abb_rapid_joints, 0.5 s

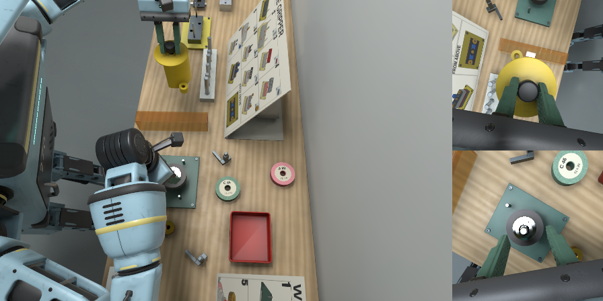R joints 107 41 -75 134 -101 95 61, 395 -123 120, 25 11 -96, 49 -87 3, 54. L joints 114 43 -61 104 111 -101 147, 450 159 254, -7 -34 -94, -98 20 0, 27. Torso joints 431. Camera 480 -383 777, 10 40 -91, 98 -18 3
T_ROB_R: MoveAbsJ [107.5,41.2,-75.5,133.9,-101.2,94.5,60.6], vmax, fine, tool0;
T_ROB_R: g_MoveTo 53.8;
T_ROB_L: MoveAbsJ [114.5,42.6,-61.2,104.5,110.7,-101.4,146.9], vmax, fine, tool0;
T_ROB_L: g_MoveTo 26.7;
Set_torso [430.6];

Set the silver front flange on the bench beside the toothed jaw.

T_ROB_R: MoveAbsJ [108.0,39.3,-77.1,133.9,-103.9,94.4,69.8], vmax, fine, tool0;
T_ROB_L: MoveAbsJ [114.7,42.6,-61.1,104.5,110.8,-101.5,147.0], vmax, fine, tool0;
T_ROB_L: g_MoveTo 0.0;
